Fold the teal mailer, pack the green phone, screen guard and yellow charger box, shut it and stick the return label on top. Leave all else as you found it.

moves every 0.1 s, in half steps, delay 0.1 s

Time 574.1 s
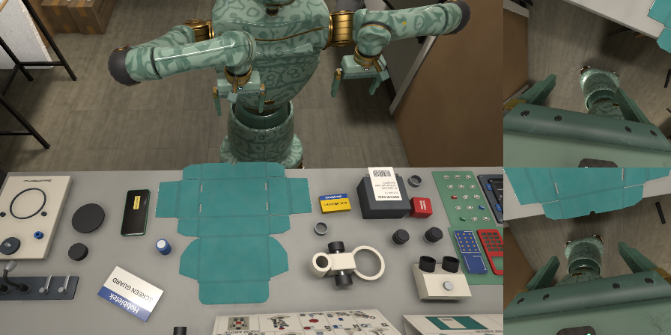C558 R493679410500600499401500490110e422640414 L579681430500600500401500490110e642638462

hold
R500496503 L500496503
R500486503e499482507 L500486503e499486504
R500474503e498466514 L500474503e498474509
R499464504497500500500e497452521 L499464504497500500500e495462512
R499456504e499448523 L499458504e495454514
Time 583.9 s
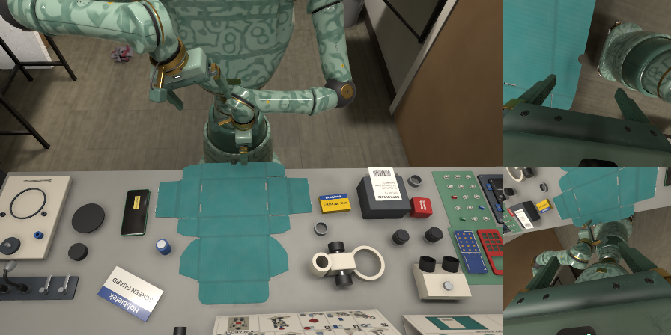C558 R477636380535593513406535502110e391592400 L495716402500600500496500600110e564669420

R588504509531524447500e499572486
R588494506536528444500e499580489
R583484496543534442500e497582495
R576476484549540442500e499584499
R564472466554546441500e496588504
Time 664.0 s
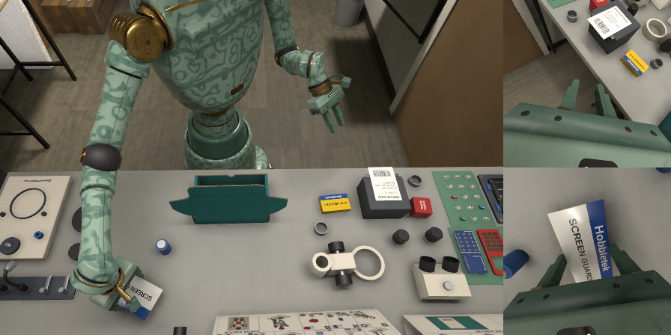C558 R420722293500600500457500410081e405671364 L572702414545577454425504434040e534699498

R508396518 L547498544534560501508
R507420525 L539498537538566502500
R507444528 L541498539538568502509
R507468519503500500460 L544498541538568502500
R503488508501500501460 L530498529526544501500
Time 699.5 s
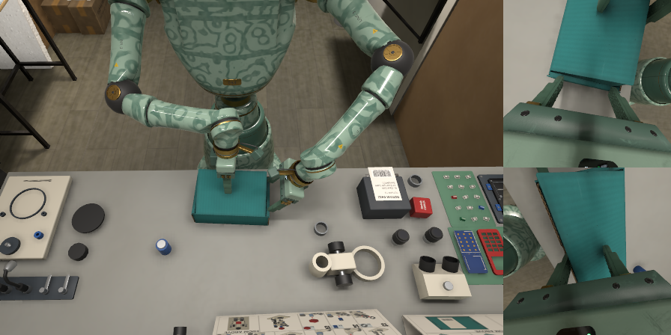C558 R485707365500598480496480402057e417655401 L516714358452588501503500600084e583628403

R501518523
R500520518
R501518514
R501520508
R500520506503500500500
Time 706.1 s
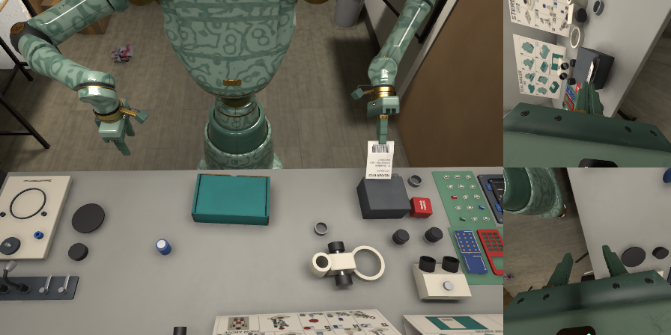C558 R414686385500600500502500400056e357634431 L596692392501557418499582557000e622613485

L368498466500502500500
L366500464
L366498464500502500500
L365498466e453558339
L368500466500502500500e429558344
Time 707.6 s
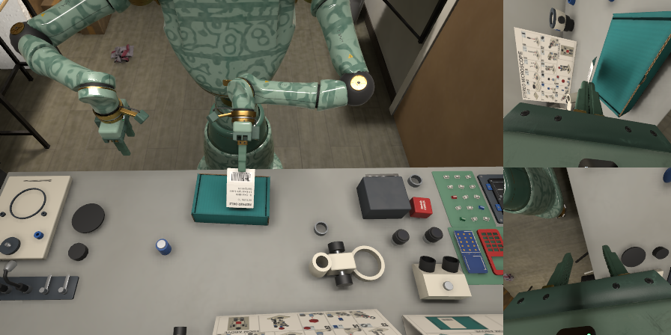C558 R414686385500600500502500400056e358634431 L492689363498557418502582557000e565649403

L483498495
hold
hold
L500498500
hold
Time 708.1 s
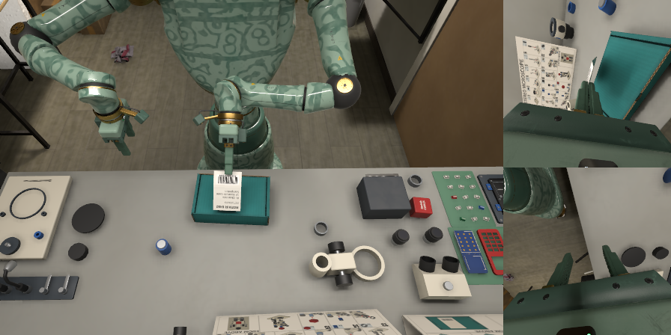C558 R414686385500600500502500400056e358634431 L486689361498557418502582557000e559649402

L500508500
L500528500500504500500
L500542503
L502542513
L500536521500502503500
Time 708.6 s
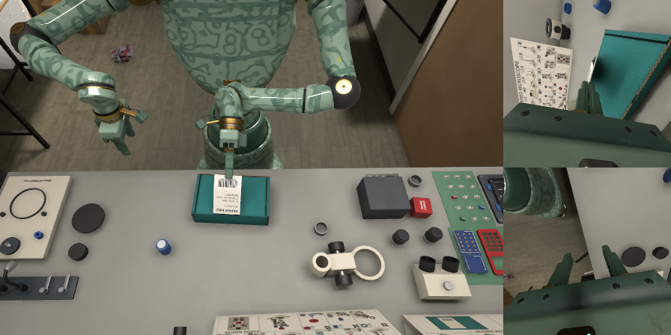C558 R414686385500600500502500400056e358634431 L486695361496557418503582557000e559650402

L500536524
L501538523500500500500e496516507
L503538518
L502534515
L501528514
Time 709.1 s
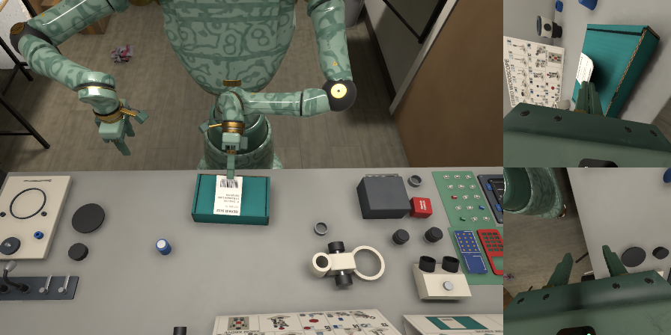C558 R414686385500600500502500400056e357634431 L486705367496557418503582557000e558655405

L502522510
L500516506
L500510503500500500513
L500502503
hold
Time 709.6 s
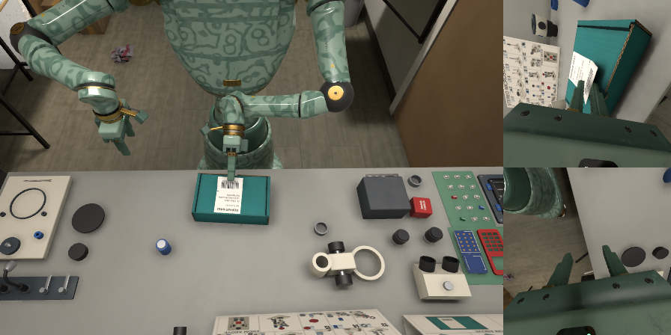C558 R414686385500600500502500400056e357634431 L486710369495557418503582557013e558658407

hold
L500496506
L501494511
L503494521
L503492532
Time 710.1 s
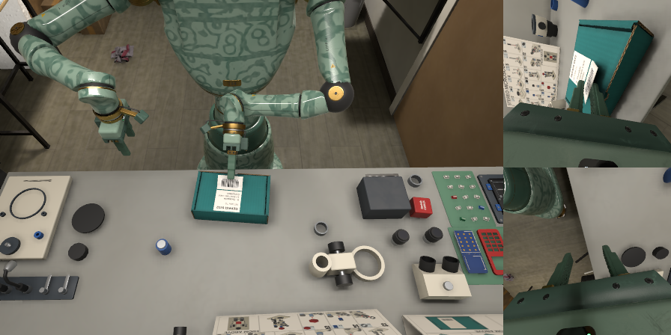C558 R414686385500600500502500400056e357634431 L486709370495557418503582557013e558659407

L502492534e502512510
L501496520
hold
hold
hold
L496494483527504497518
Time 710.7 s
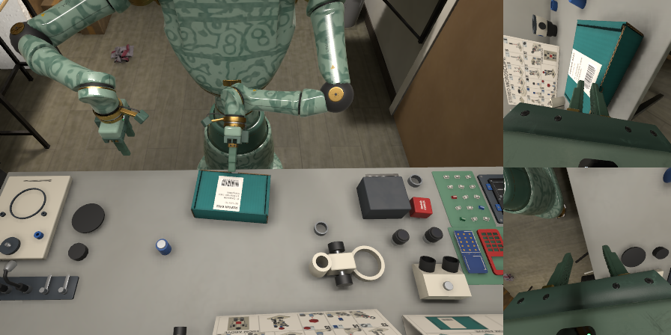C558 R414686385500600500502500400056e357634431 L486708375495557418503582557013e559661409

L494490465555508495535
L492488458568508493500
L493492459568508493518
L493498462566506494500
L492504464566502494514
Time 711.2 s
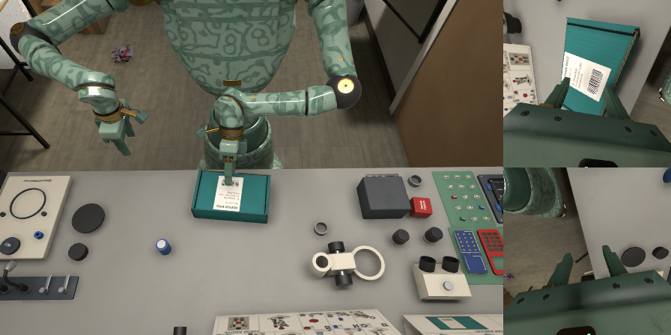C558 R414686385500600500502500400056e357634431 L485707367496587450509550586064e559648401

L492508464565502493500
L492512469558502495500
L496524483535500496500
L500532494
L503530500500500500500
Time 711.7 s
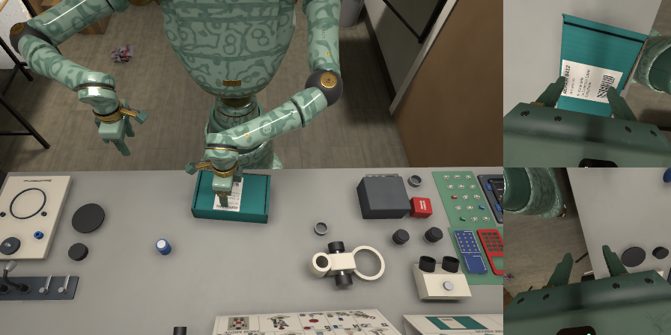C558 R414686385500600500502500400056e358634431 L484710359500600500511500599078e544643397

L501518501
L501512501
L501508501
L501494501
L501482501503500500460
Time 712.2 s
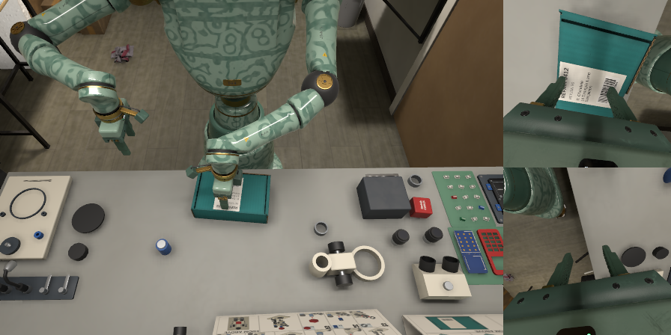C558 R414686385500600500502500400056e358634431 L484714358500600499511501599078e543644398

L501480501501500501460
L500488503500500500460
L501506501500500500480
L500520500
L500522500
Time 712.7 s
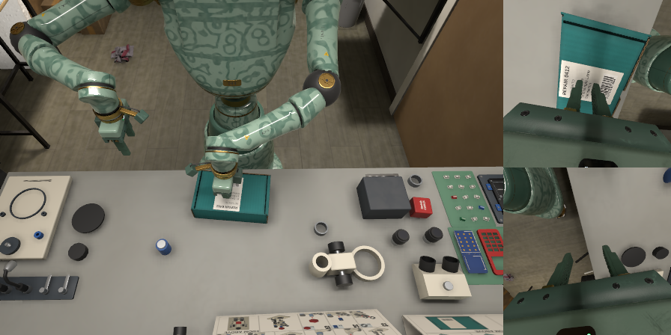C558 R414686385500600500502500400056e357634431 L484711358500600499511501599018e544643397

L499516501
L501510501
hold
hold
L504464522
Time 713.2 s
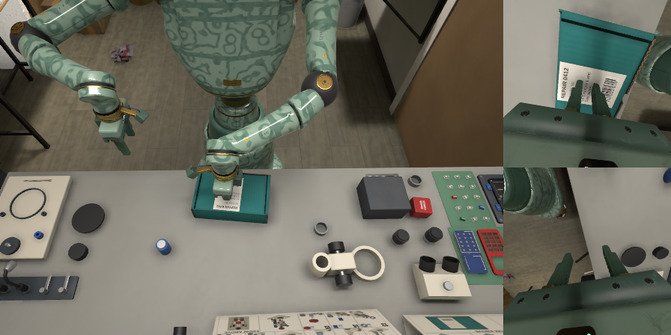C558 R414686385500600500502500400056e358634431 L484714358500600499511501599018e543645398

L506420548503500500506
L511408579
L515428607501500499504e555452490
L516440621
L516444618
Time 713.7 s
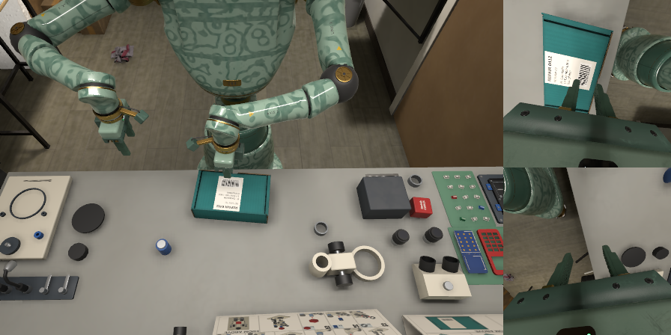C558 R414686385500600500502500400056e357634431 L485698373499600499511501599028e554636396

L513454600
L510466576
L507482543
L504494517501500499503
hold
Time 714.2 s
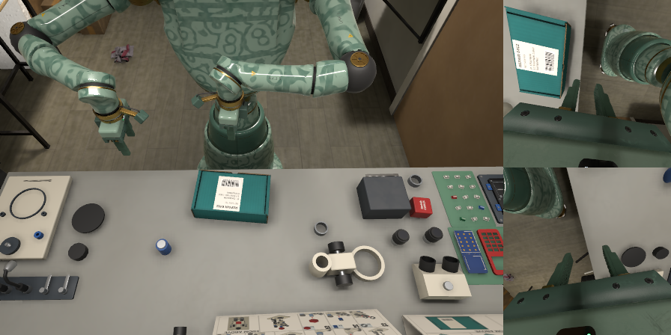C558 R414686385500600500502500400056e358634431 L487688396499600499511501599028e560628394

hold
hold
hold
hold
hold
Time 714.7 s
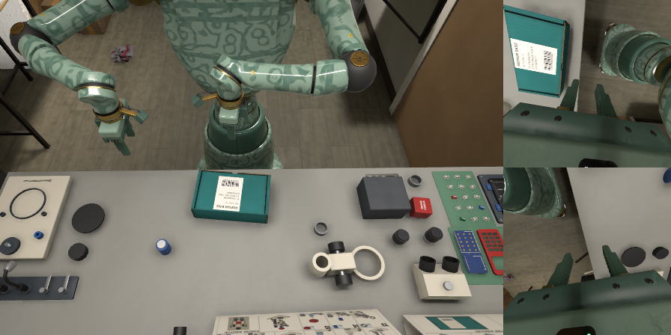C558 R414686385500600500502500400056e358634431 L487688396500600499511501599031e560627394

hold
hold
hold
hold
hold
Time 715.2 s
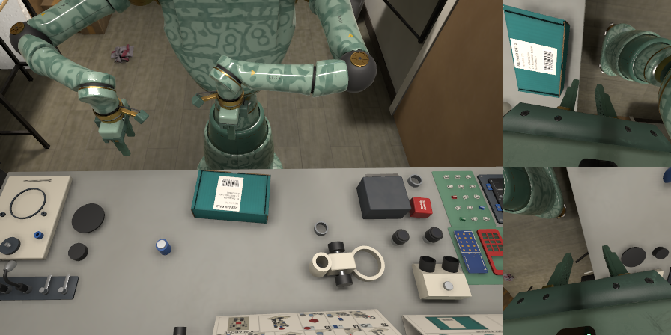C558 R414686385500600500502500400056e358634431 L487688396500600499511501599031e560627394

done
